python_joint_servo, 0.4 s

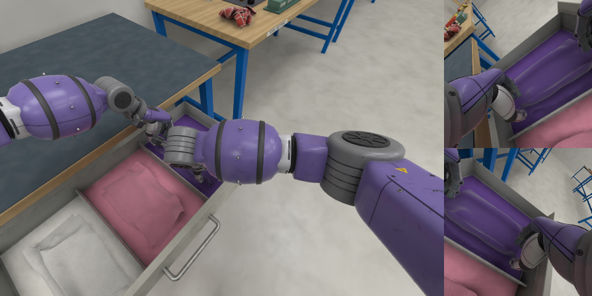R joints 89 3 -94 87 39 -96 120, 442 82 754, -17 11 -98, 83 -52 -20, 33, tips 15 23 124, 21 71 125, 4 71 125, -12 70 122. L joints 92 50 -88 79 79 -45 -5, 556 249 755, -17 12 -98, -80 56 21, 33, tips 15 -23 124, 21 -71 125, 4 -71 125, -13 -71 122. Torso joints 408. Base. Head 6 54. Camera 167 8 1278, 58 6 -81, 10 -99 0
right.servo_j([1.545, 0.055, -1.646, 1.526, 0.674, -1.676, 2.088])
right.gripper.move(0.033)
right.move_thumb(0.015, 0.023, 0.124)
right.move_index(0.021, 0.071, 0.125)
right.move_middle(0.004, 0.071, 0.125)
right.move_ring(-0.012, 0.070, 0.122)
left.servo_j([1.608, 0.871, -1.529, 1.384, 1.373, -0.788, -0.087])
left.gripper.move(0.033)
left.move_thumb(0.015, -0.023, 0.124)
left.move_index(0.021, -0.071, 0.125)
left.move_middle(0.004, -0.071, 0.125)
left.move_ring(-0.013, -0.071, 0.122)
torso.move(0.408)
base.move(0.000, 0.000, 0.000)
head.move(0.101, 0.949)

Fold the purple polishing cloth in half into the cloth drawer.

right.servo_j([1.547, 0.067, -1.621, 1.532, 0.704, -1.669, 2.068])
right.move_thumb(0.015, 0.022, 0.124)
right.move_middle(0.004, 0.071, 0.126)
left.servo_j([1.627, 0.858, -1.532, 1.372, 1.381, -0.839, -0.087])
left.move_ring(-0.013, -0.070, 0.122)
